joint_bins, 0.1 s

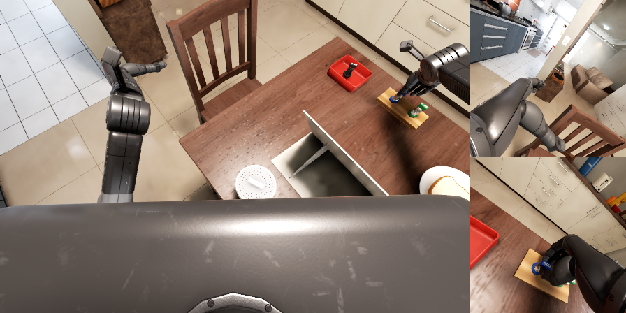R joints 59 61 -78 57 48 -49 70, 517 -615 69, 0 0 -100, 59 -81 0, 14, tips 15 31 124, 21 60 125, 4 59 125, -12 61 121, -28 61 109. L joints 2 13 -13 129 -28 -66 113, 489 234 259, 88 -32 -36, -34 -94 0, 96, tips 15 21 118, 21 -115 119, 4 -116 120, -12 -116 116, -28 -113 96. Torso joints 350. Base. Camera 52 -4 656, 37 -1 -93, -3 -100 0

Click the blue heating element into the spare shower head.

128 128 128 128 128 128 128 20 128 128 128 128 129 128 128 127 128 128 127 128 128 127 128 128 128 128 128 128 128 128 255 128 128 128 128 128 128 128 128 128 128 128 128 128 128 128 128 128 128 128
